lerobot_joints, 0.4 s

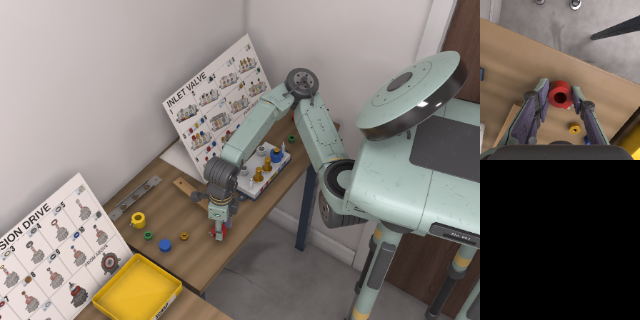R joints 57 106 -82 136 -73 84 72, 542 76 799, 0 0 -100, -12 99 0, 36. Torso joints 550. Base. Camera 175 967 2178, 22 -63 -75, -94 -35 2
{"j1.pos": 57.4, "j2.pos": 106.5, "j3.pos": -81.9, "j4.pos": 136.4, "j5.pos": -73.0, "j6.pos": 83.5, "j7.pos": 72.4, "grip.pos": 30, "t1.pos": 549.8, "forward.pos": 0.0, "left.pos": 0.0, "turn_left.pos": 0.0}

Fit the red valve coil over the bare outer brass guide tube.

{"j1.pos": 65.7, "j2.pos": 103.2, "j3.pos": -74.7, "j4.pos": 137.2, "j5.pos": -70.1, "j6.pos": 90.1, "j7.pos": 43.5, "grip.pos": 20, "t1.pos": 549.8, "forward.pos": -0.1, "left.pos": -0.2, "turn_left.pos": 0.0}
